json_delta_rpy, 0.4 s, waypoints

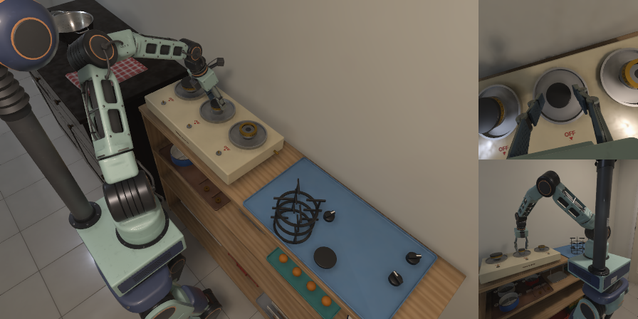R 547 314 140, 36 0 -93, -1 -100 -1, 69. Base. Camera -72 -527 980, 43 49 -76, 75 -66 1

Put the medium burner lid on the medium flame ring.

{"arm": {"position": {"x": -2.1, "y": -11.9, "z": 30.5}, "rotation": {"roll": -0.1, "pitch": 0.2, "yaw": 0.5}}, "base": {"forward": 0.0, "left": -0.2, "turn_left": 0.0}}
